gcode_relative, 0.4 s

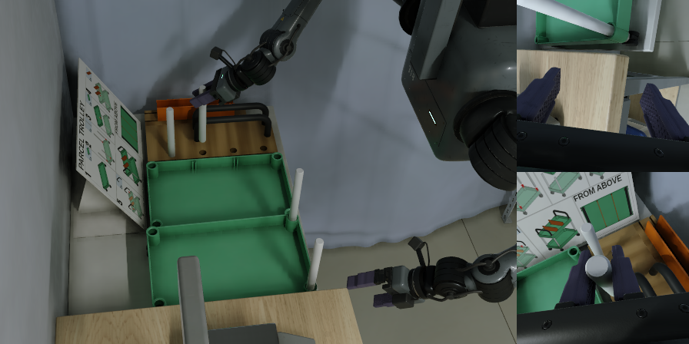R 491 -450 214, 73 -24 -64, -31 -95 0, 23. L 190 190 186, 66 -36 -66, -69 8 -72, 94. Base. Camera 647 996 1519, -16 -66 -74, -98 17 6

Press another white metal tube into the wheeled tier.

T1 G91 G1 X24.3 Y78.7 Z36.4 A-0.2 B0.1 C6.9 S0.0
